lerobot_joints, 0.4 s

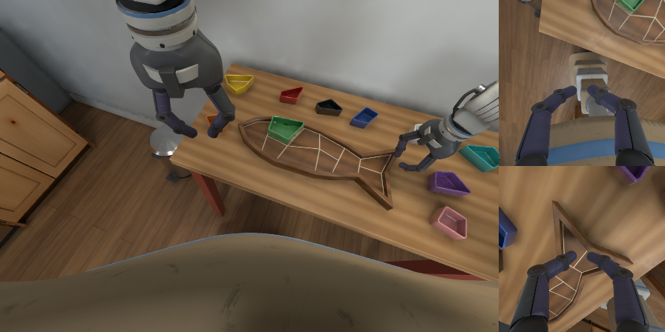R joints 101 66 -119 105 -65 -2 -61, 354 -429 954, 8 4 -100, -98 -16 -8, 15, tips 0 -16 146, 0 16 146. L joints 126 7 -86 111 -83 36 -72, 273 73 1195, 0 0 -100, 0 -100 0, 16, tips 0 17 146, 0 -16 147. Torso joints 603. Base. Head 0 63. Camera 79 -3 1452, 45 0 -89, 0 -100 0
{"right_j1.pos": 100.5, "right_j2.pos": 65.6, "right_j3.pos": -118.8, "right_j4.pos": 105.1, "right_j5.pos": -65.1, "right_j6.pos": -2.2, "right_j7.pos": -61.3, "right_grip.pos": 12, "right_thumb_x.pos": 0.0, "right_thumb_y.pos": -16.2, "right_thumb_z.pos": 146.0, "right_index_x.pos": 0.0, "right_index_y.pos": 15.5, "right_index_z.pos": 146.1, "left_j1.pos": 126.2, "left_j2.pos": 6.8, "left_j3.pos": -85.7, "left_j4.pos": 111.5, "left_j5.pos": -83.4, "left_j6.pos": 36.0, "left_j7.pos": -71.7, "left_grip.pos": 13, "left_thumb_x.pos": 0.0, "left_thumb_y.pos": 17.0, "left_thumb_z.pos": 146.1, "left_index_x.pos": 0.0, "left_index_y.pos": -15.6, "left_index_z.pos": 146.8, "t1.pos": 603.1, "forward.pos": 0.0, "left.pos": 0.0, "turn_left.pos": 0.0, "pan.pos": -0.1, "tilt.pos": 62.9}

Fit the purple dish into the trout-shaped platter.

{"right_j1.pos": 102.2, "right_j2.pos": 80.4, "right_j3.pos": -118.4, "right_j4.pos": 95.7, "right_j5.pos": -70.1, "right_j6.pos": -0.4, "right_j7.pos": -68.9, "right_grip.pos": 12, "right_thumb_x.pos": 0.0, "right_thumb_y.pos": -16.3, "right_thumb_z.pos": 146.0, "right_index_x.pos": 0.0, "right_index_y.pos": 15.7, "right_index_z.pos": 146.1, "left_j1.pos": 126.2, "left_j2.pos": 6.9, "left_j3.pos": -85.8, "left_j4.pos": 111.5, "left_j5.pos": -83.4, "left_j6.pos": 36.0, "left_j7.pos": -71.9, "left_grip.pos": 13, "left_thumb_x.pos": 0.0, "left_thumb_y.pos": 17.0, "left_thumb_z.pos": 146.2, "left_index_x.pos": 0.0, "left_index_y.pos": -15.9, "left_index_z.pos": 146.9, "t1.pos": 602.9, "forward.pos": 0.0, "left.pos": 0.0, "turn_left.pos": 0.0, "pan.pos": -0.1, "tilt.pos": 62.8}
